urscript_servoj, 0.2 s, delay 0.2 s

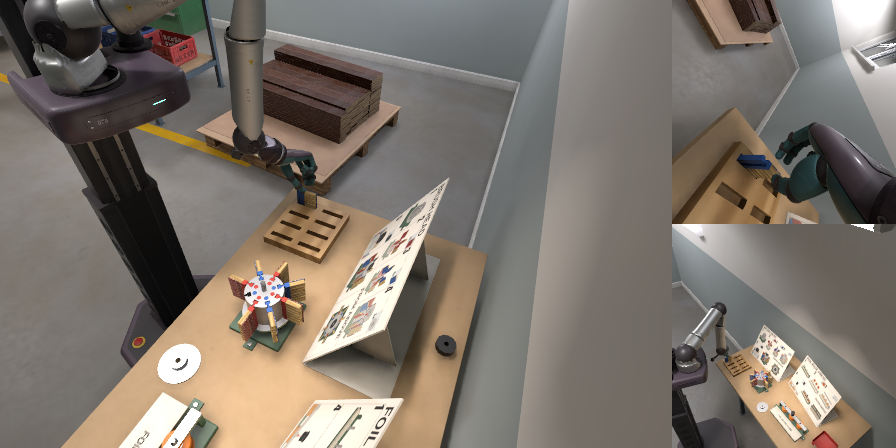R joints -45 73 2 112 -26 -49 -46, 315 355 948, 45 13 -88, -29 96 0, 21, tips 15 29 125, 24 65 126, 6 65 125, -10 40 66, -21 39 59. Torso joints 968. Base. Camera 925 -215 1625, -46 54 -71, 74 67 3
servoj([-0.7837, 1.2697, 0.0309, 1.9630, -0.4498, -0.8570, -0.8104])
rq_move(199)
set_thumb([0.015, 0.029, 0.125])
set_index([0.024, 0.065, 0.126])
set_middle([0.006, 0.065, 0.125])
set_ring([-0.010, 0.040, 0.066])
set_little([-0.021, 0.039, 0.059])
set_torso([0.968])
set_base([0.000, 0.000, 0.0000])

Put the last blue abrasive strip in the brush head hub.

servoj([-0.7672, 1.3437, 0.0262, 1.8762, -0.4788, -0.8443, -0.7980])
rq_move(241)
set_thumb([0.015, 0.038, 0.125])
set_index([0.024, 0.055, 0.126])
set_middle([0.006, 0.057, 0.125])
set_little([-0.021, 0.040, 0.059])
